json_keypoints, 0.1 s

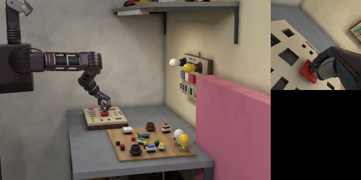R 512 72 68, 1 0 -100, 98 -17 1, 0, tips 14 37 102, 19 48 105, 5 44 103, -8 33 55, -18 33 49. Base. Camera -125 -1904 564, 38 91 -18, 92 -39 -2
{"arm": {"points": [510.5, 71.7, 188.1, 502.0, 74.0, 68.0, 521.7, 70.5, 68.2], "thumb": [13.8, 37.3, 101.6], "index": [19.4, 47.7, 104.6], "middle": [4.7, 43.7, 103.0], "ring": [-8.4, 33.5, 54.8], "little": [-17.7, 32.6, 49.2]}, "base": [0.0, 0.0, 0.000]}

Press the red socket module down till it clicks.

{"arm": {"points": [508.7, 70.2, 171.2, 499.1, 72.0, 51.2, 518.8, 68.5, 51.2], "thumb": [15.8, 55.3, 92.6], "index": [17.4, 34.7, 99.6], "middle": [4.7, 34.7, 99.0], "ring": [-8.3, 33.5, 51.8], "little": [-16.6, 32.3, 47.7]}, "base": [-0.2, 0.1, 0.000]}
